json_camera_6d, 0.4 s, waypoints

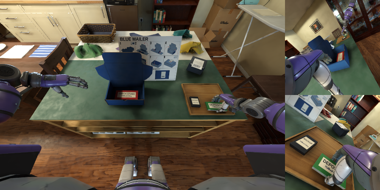R 478 69 618, 0 54 84, 4 -84 54, 52, tips 16 12 125, 21 79 125, 4 79 125, -13 79 121. L -361 -20 516, 24 44 87, -89 45 2, 96, tips 15 13 123, 21 -106 124, 4 -107 125, -12 -107 121. Base. Head 0 57. Camera 578, 0 -54 -84
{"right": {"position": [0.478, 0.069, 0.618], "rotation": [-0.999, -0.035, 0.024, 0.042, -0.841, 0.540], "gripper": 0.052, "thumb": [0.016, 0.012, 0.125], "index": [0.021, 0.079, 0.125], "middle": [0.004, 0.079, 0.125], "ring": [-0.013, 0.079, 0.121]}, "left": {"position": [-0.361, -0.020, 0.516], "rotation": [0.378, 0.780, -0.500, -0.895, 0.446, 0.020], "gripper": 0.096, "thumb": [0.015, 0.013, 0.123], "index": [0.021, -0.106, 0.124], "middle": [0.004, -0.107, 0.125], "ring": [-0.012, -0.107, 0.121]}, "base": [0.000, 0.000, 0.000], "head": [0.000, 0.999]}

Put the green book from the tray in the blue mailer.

{"right": {"position": [0.476, 0.035, 0.566], "rotation": [-0.999, -0.035, 0.024, 0.042, -0.841, 0.540], "gripper": 0.037, "thumb": [0.017, 0.039, 0.120], "index": [0.021, 0.064, 0.122], "middle": [0.005, 0.070, 0.123], "ring": [-0.013, 0.077, 0.122]}, "left": {"position": [-0.362, -0.019, 0.516], "rotation": [0.378, 0.779, -0.500, -0.895, 0.447, 0.020], "gripper": 0.096, "thumb": [0.015, 0.012, 0.123], "index": [0.021, -0.106, 0.124], "middle": [0.004, -0.107, 0.125], "ring": [-0.012, -0.107, 0.121]}, "base": [0.000, 0.000, 0.000], "head": [-0.001, 0.999]}
